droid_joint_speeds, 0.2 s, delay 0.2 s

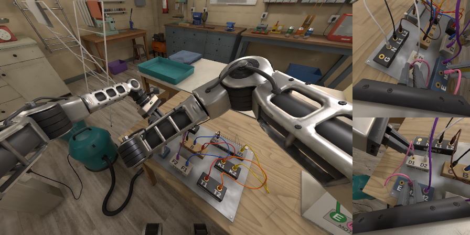R joints 92 -13 -119 97 51 -84 129, 406 88 878, 67 -8 -74, -12 -99 0, 11. L joints 71 23 -82 54 119 -76 -90, 518 63 877, -25 -63 -74, -93 37 0, 11. Torso joints 421. Base. Head 0 45. Camera 121 0 1296, 71 0 -71, 0 -100 0

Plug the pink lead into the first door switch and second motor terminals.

[-0.05, -0.01, -0.04, -0.04, -0.04, 0.02, 0.01, 1.00, -0.04, -0.01, 0.00, -0.03, -0.02, 0.02, -0.03, 1.00, 0.000, 0.000, 0.000, 0.00, 0.00, 0.00]
